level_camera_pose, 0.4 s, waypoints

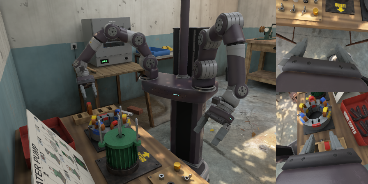R -281 385 1015, 34 65 -68, -89 -1 -46, 49. L 255 456 691, -60 75 -27, -39 2 92, 94. Base. Camera 532, -2 35 94, 100 5 0
R430596504534565432411499454049 L564614423440575473461502592094 B500500500

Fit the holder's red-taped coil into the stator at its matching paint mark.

R425608508538565434414500450049 L564614423440575473460502592094
